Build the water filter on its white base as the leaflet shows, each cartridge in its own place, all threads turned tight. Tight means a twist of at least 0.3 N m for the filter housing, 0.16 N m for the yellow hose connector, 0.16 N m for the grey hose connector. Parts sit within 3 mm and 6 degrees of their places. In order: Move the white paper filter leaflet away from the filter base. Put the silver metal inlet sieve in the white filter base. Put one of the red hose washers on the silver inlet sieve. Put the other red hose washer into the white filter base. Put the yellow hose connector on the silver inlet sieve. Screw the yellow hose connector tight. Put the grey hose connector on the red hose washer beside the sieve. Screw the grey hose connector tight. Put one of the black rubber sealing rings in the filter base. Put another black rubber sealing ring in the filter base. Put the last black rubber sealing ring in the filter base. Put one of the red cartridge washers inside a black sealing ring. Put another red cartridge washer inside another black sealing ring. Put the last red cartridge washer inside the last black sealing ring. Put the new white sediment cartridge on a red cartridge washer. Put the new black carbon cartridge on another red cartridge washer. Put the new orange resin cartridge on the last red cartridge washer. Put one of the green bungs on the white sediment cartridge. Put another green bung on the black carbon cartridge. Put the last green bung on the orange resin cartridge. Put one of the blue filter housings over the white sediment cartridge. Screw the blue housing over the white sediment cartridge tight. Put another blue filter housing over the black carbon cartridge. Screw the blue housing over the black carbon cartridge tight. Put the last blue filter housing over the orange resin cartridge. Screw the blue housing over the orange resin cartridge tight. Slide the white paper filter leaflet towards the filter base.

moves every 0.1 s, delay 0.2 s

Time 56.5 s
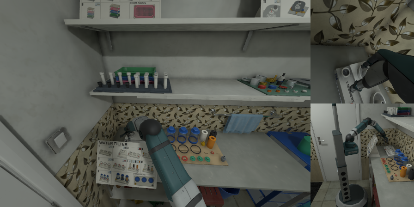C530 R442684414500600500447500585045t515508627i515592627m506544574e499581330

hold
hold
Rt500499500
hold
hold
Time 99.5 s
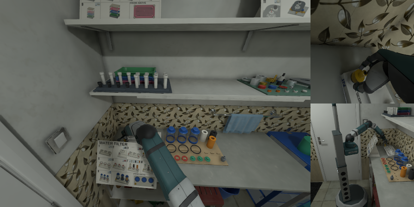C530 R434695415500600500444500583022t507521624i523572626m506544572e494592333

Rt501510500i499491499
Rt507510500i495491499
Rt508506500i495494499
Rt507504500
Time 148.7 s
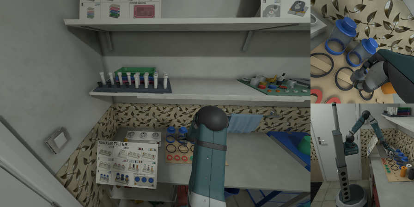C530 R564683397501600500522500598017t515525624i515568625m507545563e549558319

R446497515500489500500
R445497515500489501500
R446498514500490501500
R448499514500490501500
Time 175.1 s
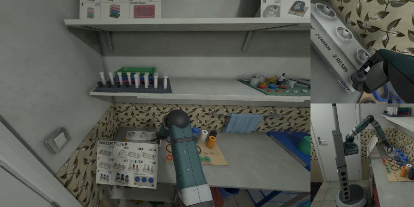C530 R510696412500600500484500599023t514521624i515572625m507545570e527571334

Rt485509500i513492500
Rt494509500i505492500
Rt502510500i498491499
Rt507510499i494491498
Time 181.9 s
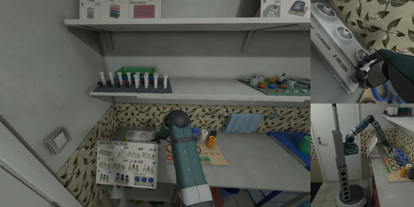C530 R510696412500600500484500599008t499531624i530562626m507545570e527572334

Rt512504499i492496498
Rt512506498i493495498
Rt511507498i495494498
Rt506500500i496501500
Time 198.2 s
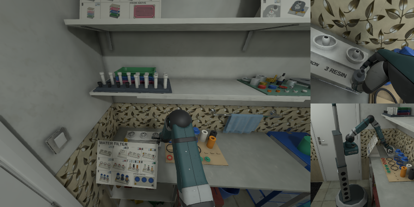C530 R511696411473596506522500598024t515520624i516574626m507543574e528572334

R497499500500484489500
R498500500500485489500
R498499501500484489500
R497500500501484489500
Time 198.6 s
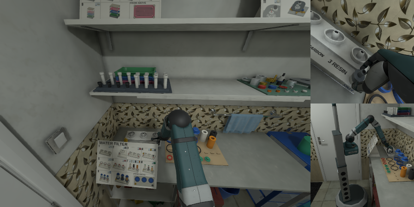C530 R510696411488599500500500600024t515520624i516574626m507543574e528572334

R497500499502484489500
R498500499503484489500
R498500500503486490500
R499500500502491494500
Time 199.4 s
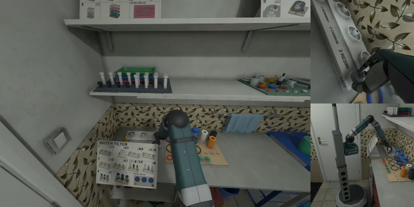C530 R510696412514599506463500593024t515520624i516574626m507543574e526572333

Ri500494500
Rt500499500i500493500
Rt500504499i501494498
Rt501513497i502487496m500500497
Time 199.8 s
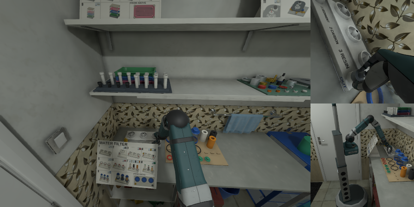C530 R510696412514599506463500593018t515523624i515569626m507543574e526572333

R500500499t502521495i503481494
Rt502521495i503480494m500500497
Ri503479493m500500497
Rm500500497
Rm500500497
Rt502520494m500500497
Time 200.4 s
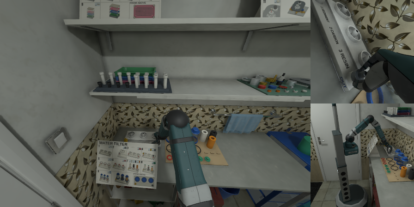C530 R510696412514599506463500593015t515525624i515567625m507543570e526572333

R500500500500501501500
R501500500499507504500m500500497
R501499500497512508500
R502499500497515510500
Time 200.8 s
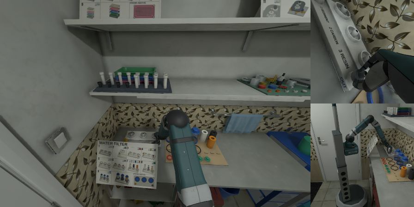C530 R510696412513599505465500594015t515525624i515567625m507543566e526572334

R503499500498516511500m500501498
R503499500499516511500
R504500500499515511500t509520495
R504500500499515511500
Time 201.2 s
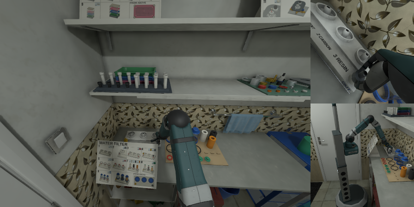C530 R510696411498600500486500599015t510525624i516567625m507544564e527572334

R504500499500514510500t513520495
R503500499500509507500
Rt510515497i501484496
Rt503505499i500495499
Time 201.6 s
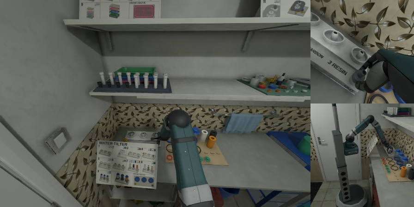C530 R510696411484599502507500600015t508526623i516567625m507544563e527572334

Rt500499500i500501500
Rt500496500i500503500
Rt501495500i501504500
Rt505494501i500505500m500499505
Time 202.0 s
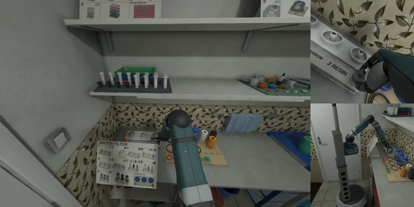C530 R510696411483598502508500600017t507525623i516569626m507544563e528572334

R501500500500500500500t506497501m500500506
Rt505499501i499502500m500500506
Rt503500501m499500506
Rt502500500
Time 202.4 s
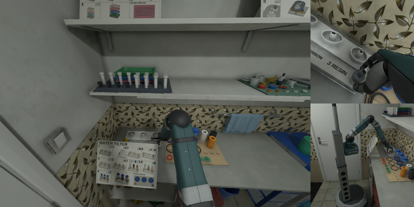C530 R511696411483598502508500600025t512519624i516574626m507544568e528572334

Rm500500503
Rm500500502
Rt501500500
R500500500500499499500
R499499500500494496500
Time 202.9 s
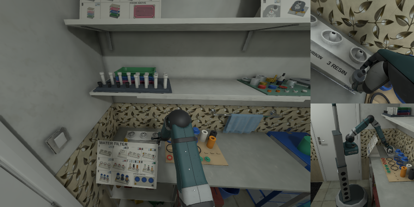C530 R511696411483598502508500600025t514519624i515574626m506544574e528572334

R498499501500489492500
R498500501500487491500
R498500500500487490500
R498500500501486490500
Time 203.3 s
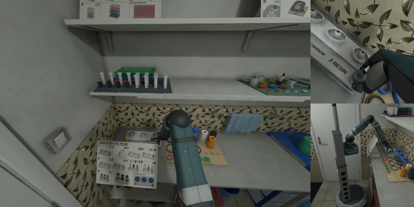C530 R510696412491600500497500600024t515519624i515574626m506543574e527572334

R498499500502486490500
R498500499502486491500
R498500499502488492500
R499500500501492495500
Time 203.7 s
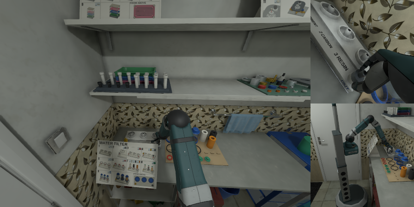C530 R510696412505600502476500597024t515519624i515574626m506543574e527572334

hold
hold
Rt500505500i500494500
hold
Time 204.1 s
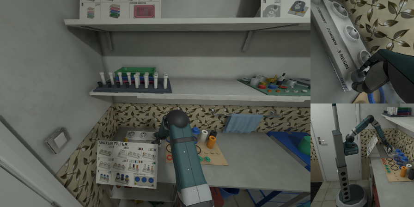C530 R510696412512599504467500594024t515519624i515574626m506543574e526572334

Rt500505500i500494500
Rt500501500i500494500
Rt500503499i500496499
Rt500511498i501489497m500500498
Rt501519495i502482494m500500497
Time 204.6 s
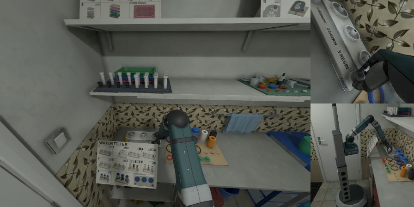C530 R510696412511599504467500595018t515523624i515568626m506543574e526572334

Rt502521494i503480493m500500497
Rt502521494i503479493m500500497
Rm500500497
Rm500500497
Rm500500497
R500499500500501501500
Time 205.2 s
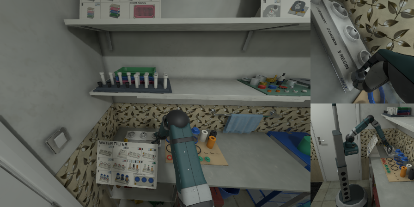C530 R510696412511599504467500595015t515525624i515567625m506544569e526572334

R501499500499506504500m500500497
R502500500498512508500
R502500500498515510500m500500497
R503499500498515511500
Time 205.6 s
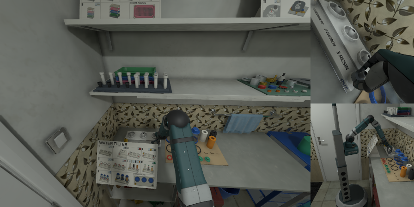C530 R510696411507600502473500596015t514525624i515567625m506544566e526572334

R504500500499515511500
R504500500500515511500t509521495m500501499
R505500499500515511500
R505500499500514510500t513521495
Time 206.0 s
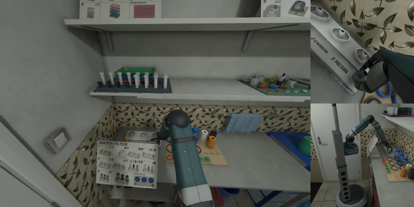C530 R510696411494600500493500600015t509525624i515567625m506544563e527572334

R503500499500509507500
Rt510515497i502485496
R501500500t504505499i501495499
Rt500499500i500501500
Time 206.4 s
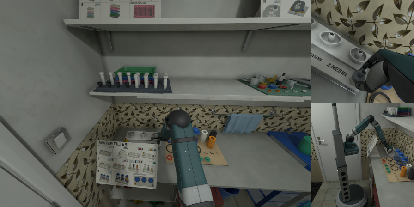C530 R510696411480598502512500599015t508526623i515567625m506545563e528572334

Rt500497500i499503500
Rt500495500i499504500
Rt505494501i500505500m500499505
Rt506496501m500498507
R501500500500500500500t506499501i500502500m500498507
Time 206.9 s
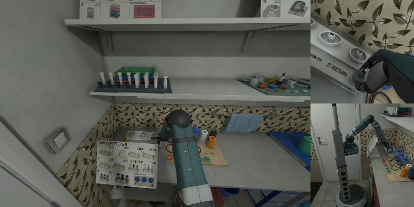C530 R510696412480598502512500599020t507523623i515571625m506545563e528572334

Rm500500506
R500500500m500501504
Rt501500500m500501503
hold
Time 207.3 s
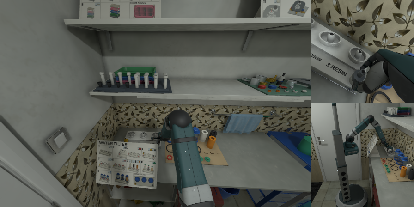C530 R511696412480598502512500599024t514519625i515574625m506542571e528572334

hold
R499500500500495496500
R498500500500490492500
R498500500499488491500
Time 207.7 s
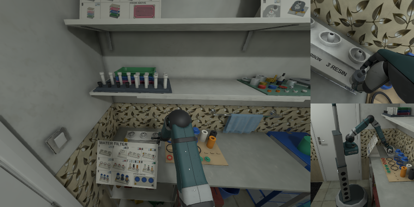C530 R511696412481598502511500599024t515519625i515574625m506543574e528572334

R498499500500488491500
R498499500501487491500
R498500500501488492500
R499500500500493495500
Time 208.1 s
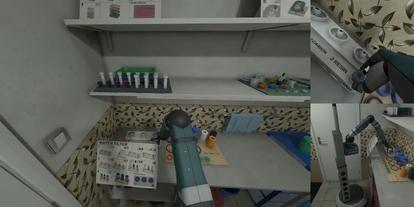C530 R510696411494600500493500600024t515519625i515574625m506543574e527572334

hold
hold
hold
Rt501506500i500495500
hold
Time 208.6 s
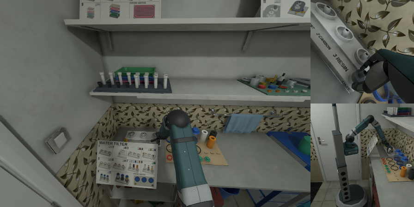C530 R510696411500600500484500599024t515519625i515574625m506543574e527572334

Ri500495500
Rt500500499i500495500
Rt500504499i500496499
Rt501510498i501491498m500500498
Rt501516496i502486496m500500497
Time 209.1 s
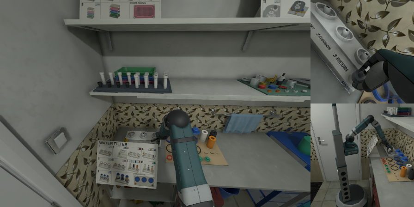C530 R510696411500600500484500599018t515523624i515569626m506543574e527572334

Rt501517496i502485496m500500497
Rm500500497
Rm500500497
Rm500500497
Rm500500497
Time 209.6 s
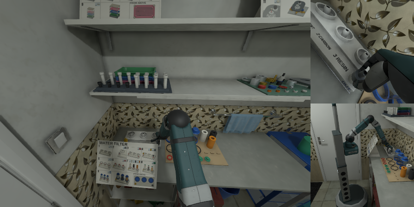C530 R510696411500600500484500599016t515525624i516569625m506544570e527572334

hold
Rt502516496m500500497
hold
hold
Rm500501498
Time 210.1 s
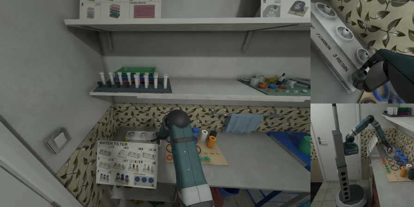C530 R510696411500600500484500599016t515525624i515569625m506544566e527572334

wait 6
Rt501509498i501492498m500500501
Rt500496500i500504500m500500502
Rt498495500i502505500m500500503
Rt492498500i508502500m500500503
Rt485503500i514497500
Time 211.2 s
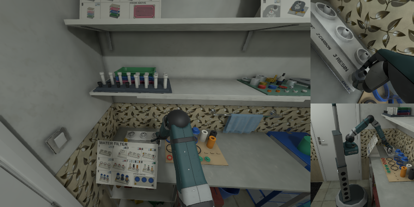C530 R510696411500600500484500599019t515523624i516571625m506545564e527572334

Rt483508500i516492500m500500502
Rt488509500i510491500
Rt499511500i501490499m500500502
Rt509515499i493486497
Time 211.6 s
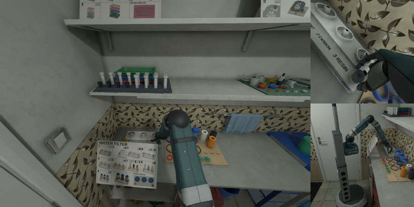C530 R510696411500600500484500599015t498526625i532567626m506545567e527572334

Rt513516498i491485495
Rt515510499i493488496
Ri493489496
Rt515509499i492489496
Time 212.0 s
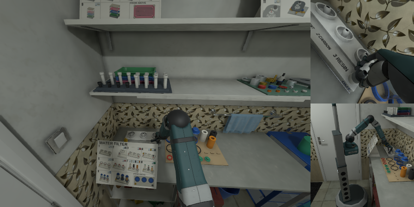C530 R510696411500600500484500599004t498533624i531561625m506545569e527572334

Rt516510498i491489495m500500501
Rt518511497i491489495
Rt520512497i492489495
Rt522512497i493488496
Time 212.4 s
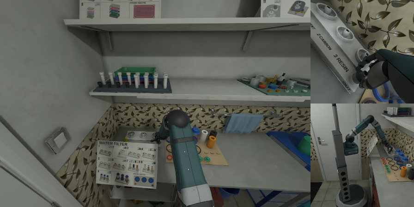C530 R509697411500600500483500599007t497532623i527562625m506544569e526572334

Rt522514497i494487496
hold
Rt517512498i498489497
Rt513503499i499499499
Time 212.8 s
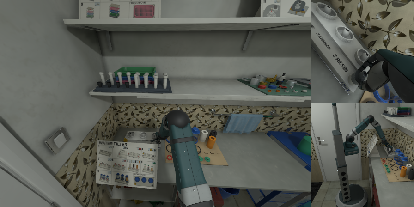C530 R509697411500600500483500599011t502528623i517564625m506545570e526572334

Rt511494501i498509501
Rt511493501i498510501
hold
Rt503499500i500503500
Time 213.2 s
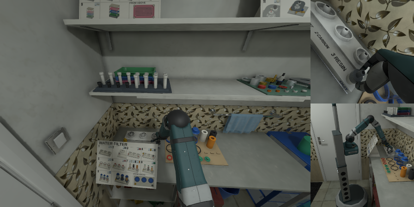C530 R510697411500600500484500599018t510523624i515568625m506545570e526572334

Ri501501500
Ri501500500
Rm500500501
Rm500500502
hold
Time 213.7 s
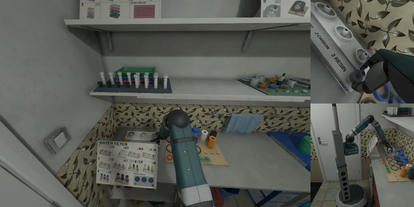C530 R510696411500600500484500599025t515519624i515573626m506545570e527572334

R501497500i500501500m500500502
R501488497m500500502
R503480494
R508479493500501500500
R516482492500503500500t500493500i500506499m500499501
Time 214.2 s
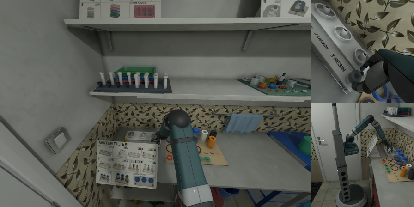C530 R510694411500600500484500599025t515520624i515574626m506544573e527570332

R527487490500505500500t500481500i500518499
R538491487500508500500t500474500i500525500
R545495485500509500500t500480500
R549498484499510500500t500488499i501510499
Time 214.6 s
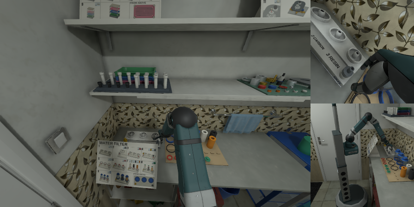C530 R515687408500600500487500599030t515516624i515578625m507544574e531563326

R551500485499511500500i500503499
R553500488500511500500
R554501491500511499500
R554502494499511499500
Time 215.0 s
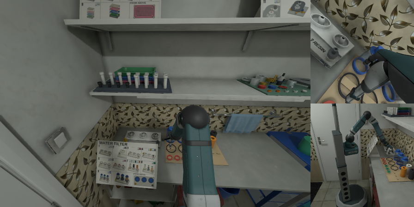C530 R537685401499600500504500600066t515491624i515602625m507543574e539559322

R554503496500511500500
R555503496500511500500
R556503496500511499500
R555503497500511499500
